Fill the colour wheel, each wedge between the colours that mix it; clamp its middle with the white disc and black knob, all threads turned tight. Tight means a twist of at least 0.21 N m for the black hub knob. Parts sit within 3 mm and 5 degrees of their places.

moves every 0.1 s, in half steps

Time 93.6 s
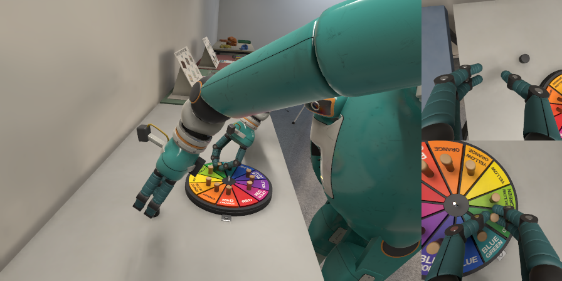C524 R514605436450584482429472565004t500489646i512509646m488513647e548542520 L477579357454588513528500596032t500525646i512476646m488476647e548496297

hold
Rt500502499m500497499
Rt500501500m500499500
Rt500499500i500501500m500501500
Rt500497500i500503500m500502500
Rt500496500i500504500m500503500
Rt500495500i500505500m500504499
Rt500485500i500513500m500511499
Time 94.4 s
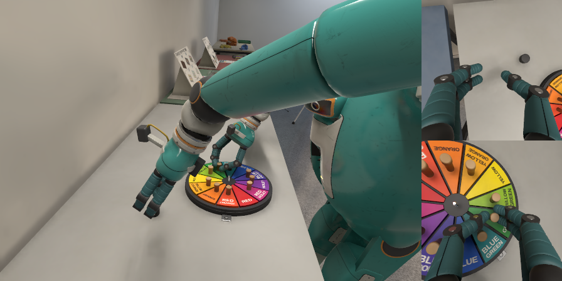C524 R514605436450584482429472565009t500487645i512511646m488516647e548542520 L477579357454588513528500596032t500525646i512476646m488476647e548496297

R500500500t500483500m500508499
Rt500482501i500510501
Rt500486501
Rt500488501
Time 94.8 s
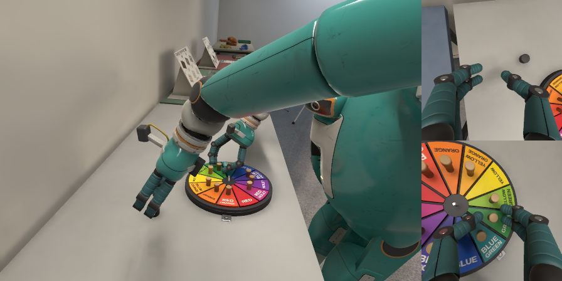C524 R514604436449584482430472565031t500476644i512523646m488524646e548542520 L477579357454588513528500596032t500525646i512476646m488476647e548496297

Rt500490502
hold
Rt500492503
Rt500493503
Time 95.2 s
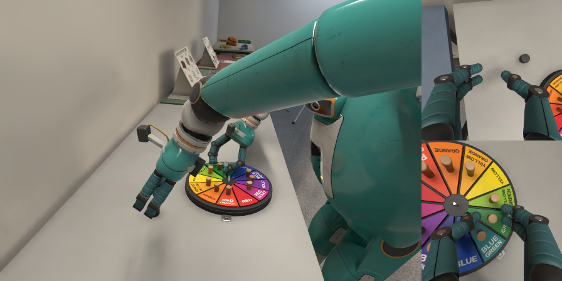C524 R514604436450584481429472565034t500473644i512523647m488524646e548542521 L477579357454588513528500596032t500525646i512476646m488476647e548496297

R502502499t500486502i500507500m500507500
R502486499t500475501i500516500m500515500
R500462500502502499500t500470500i500518500m500517500
R500430509501510497500t500483499
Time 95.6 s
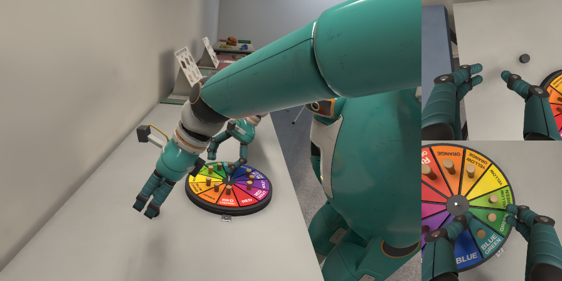C524 R514600436450585482430472565065t500453646i512535647m488535647e547540521 L477579357454588513528500596032t500525646i512476646m488476647e548496297

R498416525502520495500t500501500
R496438561503534488500t500509500
R492470595503546483500t500509500i500501500
R489490614502550484500
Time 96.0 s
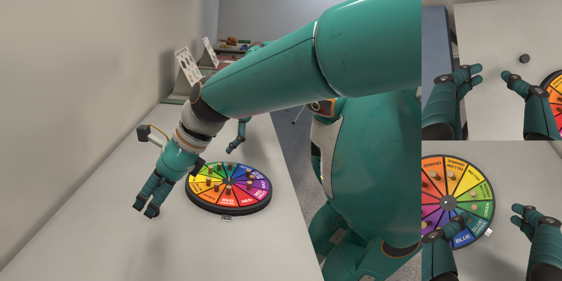C524 R514588445453588493442475577071t500453645i512542647m488541646e549530526 L477579357454588513528500596032t500525646i512476646m488476647e548496297

R490496616499550483500
R490498616499552483500t500501500e549468552
R490500616497552484500e550468548
R488500617495550483500
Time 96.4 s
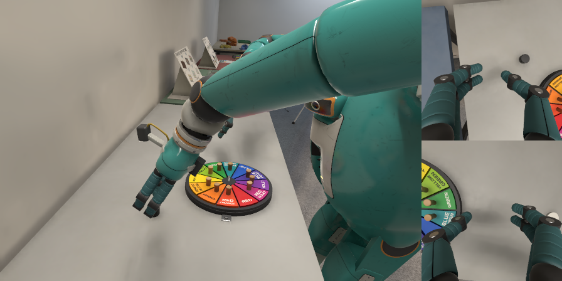C524 R511587474466594509477482596068t500456645i512542647m488541646e560524538 L477579357454588513528500596032t500525646i512476646m488476647e548496297

R491502618495550483500
R489498619494552485500
R489500619492552486500
R489500619490550487500
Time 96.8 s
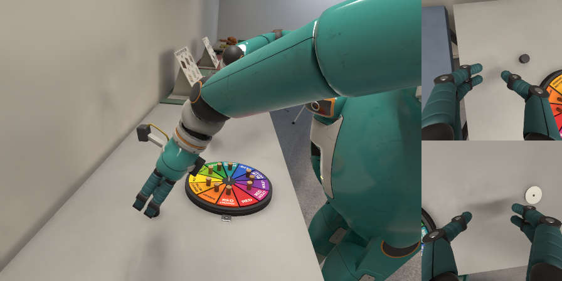C524 R510587500482597514513489598068t500456645i512542647m488541646e571519546 L477579357454588513528500596032t500525646i512476646m488476647e548496297

R490498616488550488500
R490500616486550489500
R490508616487550490500
R491532598488550492500
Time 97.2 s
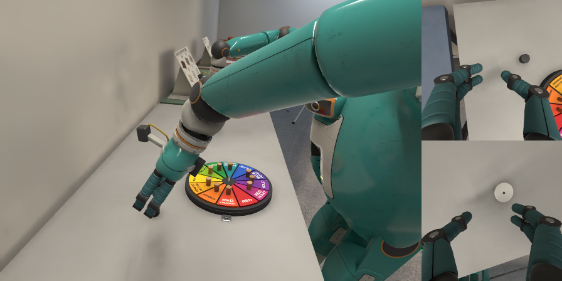C524 R508588526495600508549495587068t500456645i512542647m488541646e579517550 L477579357454588513528500596032t500525646i512476646m488476647e548496297

R493556569488544492500
R496562537489532496500
R499552513495520498500
R501530502497510499500
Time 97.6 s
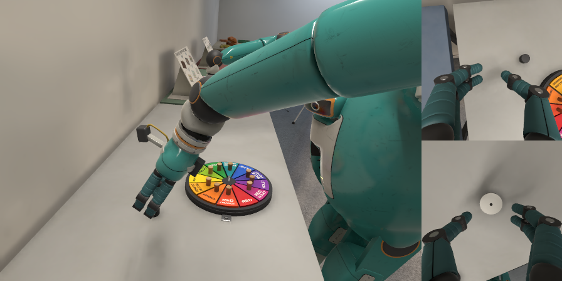C524 R507599535501600501569499572068t500456645i512542647m488541646e578522549 L477579357454588513528500596032t500525646i512476646m488476647e548496297

R499510498
hold
hold
R499518498503500501500
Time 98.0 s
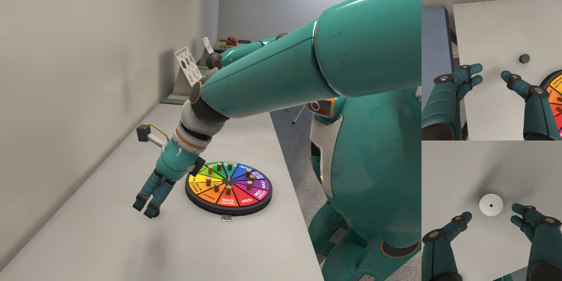C524 R507601535500600501570499571068t500456645i512542647m488541646e578523549 L477579357454588513528500596032t500525646i512476646m488476647e548496297

R499538498
R499548498
R497546499e490516493
R500536500
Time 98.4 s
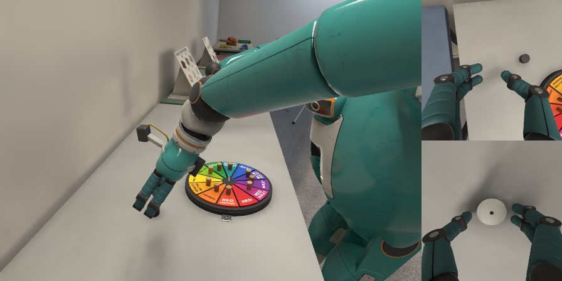C524 R507611535500600501570499571068t500456645i512542647m488541646e576527548 L477579357454588513528500596032t500525646i512476646m488476647e548496297

R500522500
R502514499
R500512500
hold
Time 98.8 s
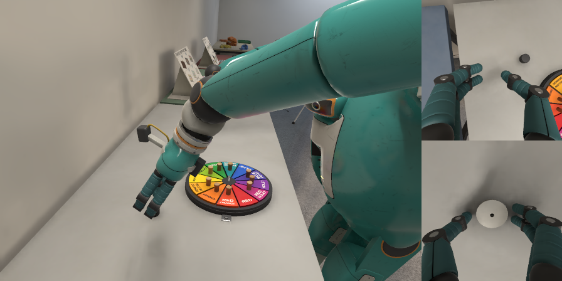C524 R507612535501600502570498571069t500456645i512542646m488542646e576528547 L477579357454588513528500596032t500525646i512476646m488476647e548496297

hold
Rm500500501
hold
Rt500505501i500495501m500496501
Ri500495500m500495500
Rt500505500
Rt500505500i500495500m500495500
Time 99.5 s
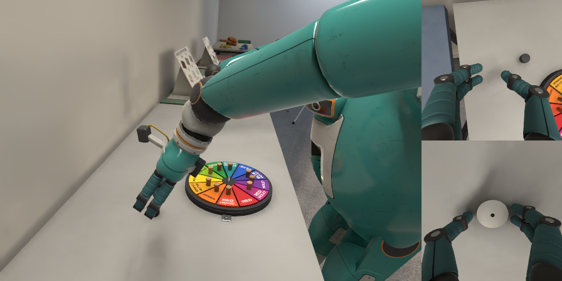C524 R507612535500600502570499571065t500458646i512540646m488540646e575528547 L477579357454588513528500596032t500525646i512476646m488476647e548496297

Ri500495500m500495500
Rt500505500m500495501
Rt500505500
Rt500505500i500495501
Rt500505500i500495500m500495500
Rt500505500i500495500
Rt500505500i500495500m500499500
Rt500505500i500495500m500501500
Rt500505500i500495500
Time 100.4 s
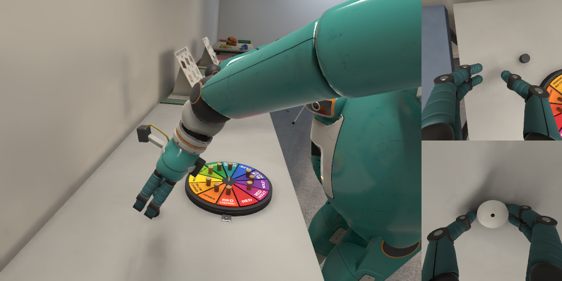C524 R506612535500600501570499571055t500464646i512534646m488538646e576528547 L477579357454588513528500596032t500525646i512476646m488476647e548496297

Rt500505499
Rt500505499i500495500
Rt500505500
Rt500501500i500499500m500499501
Rt500504500i500497500m500496501
Rt500507499i500494499m500494500
hold
Rt500508499m500494500
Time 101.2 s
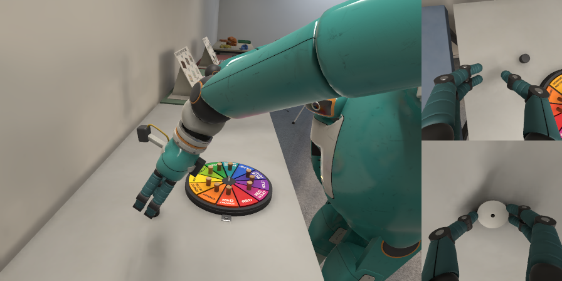C524 R507612535500600502570499571050t500468645i512533646m488536646e576528547 L477579357454588513528500596032t500525646i512476646m488476647e548496297

Ri500493500m500494500
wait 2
R503510501i500494499m500496500
R503506501t500506499m500497500
R502504499t500505499i500495499
R502500499m500498500
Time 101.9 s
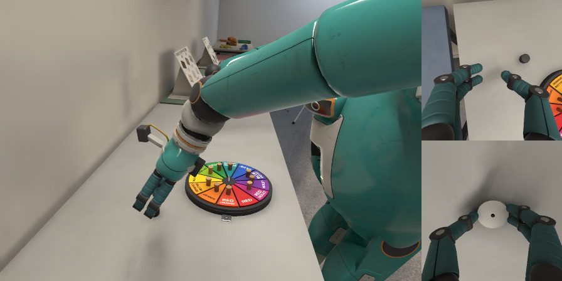C524 R507612535500600502570499571049t500468645i512532646m488535646e576528548 L477579357454588513528500596032t500525646i512476646m488476647e548496297

R502496499
R500490500
R500470500t500504499
R501450497500498500500
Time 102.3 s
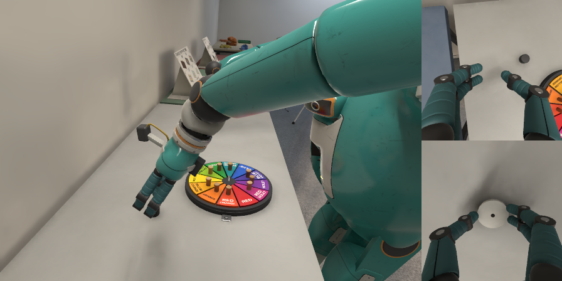C524 R507609535500600501570499571049t500468645i512533646m488535646e576526548 L477579357454588513528500596032t500525646i512476646m488476647e548496297

R503428483499486498500
R506418460499472498500
R509440422500466500500m500499500
R515474391502464499500
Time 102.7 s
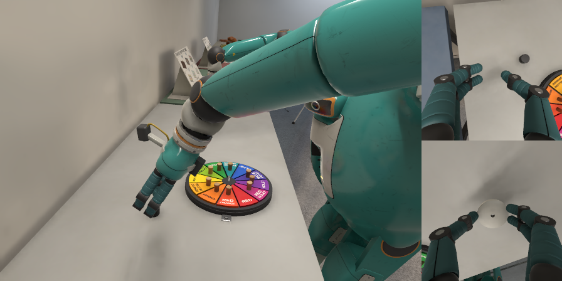C524 R508593522500600502554499584049t500468645i512532646m488535646e577520549 L477579357454588513528500596032t500525646i512476646m488476647e548496297

R515494375499462498500
R515500375499464498500
R517504375499464498500
R517502375500464500500
